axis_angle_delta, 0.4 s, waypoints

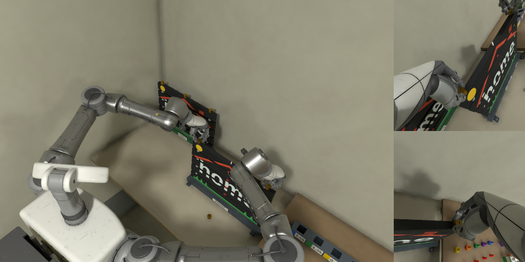R 640 -400 329, 0 0 -100, 79 -61 0, 11, tips 16 36 133, 27 62 134, 5 65 135, -11 47 60. L 691 -22 331, 1 0 -100, -80 60 0, 9, tips 17 -38 133, 26 -67 136, 5 -60 133, -11 -47 60. Base. Camera -131 -519 1270, 62 39 -68, 56 -83 4

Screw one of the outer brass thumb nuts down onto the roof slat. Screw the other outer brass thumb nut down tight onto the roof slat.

right position: 0.1 0.1 0.0; rotation: 0.01 0.10 -1.00 0.5; gripper: 1.3; thumb: 0.0 -0.1 0.0; index: 0.0 0.2 0.0; middle: 0.0 0.1 0.0; ring: 0.0 0.0 0.0
left position: -0.2 -0.5 -0.1; rotation: -0.16 0.46 -0.88 1.1; gripper: 1.2; thumb: 0.0 0.1 0.0; index: 0.0 -0.1 0.0; middle: 0.1 -0.2 0.0; ring: 0.0 0.0 0.0
base: 0.0 0.0 0.0
